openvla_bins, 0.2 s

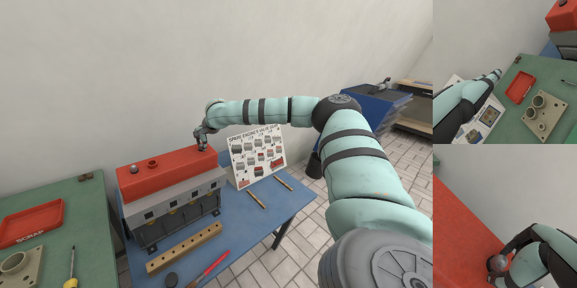R -59 9 655, -4 83 56, -51 -50 70, 16, tips 12 19 105, 13 59 105, 5 36 61. L -504 205 212, -5 83 56, 36 53 -76, 25, tips 46 -87 63, 22 -120 81, 4 -129 86. Base. Head -34 30. Camera 1421, 5 -83 -56

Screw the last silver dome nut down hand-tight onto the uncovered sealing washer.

128 128 128 132 62 82 50 128 128 128 128 128 128 128 128 128 128 128 128 128 128 128 77 128 128 128 128 128 128 128 128 128 128 128 128 128 128
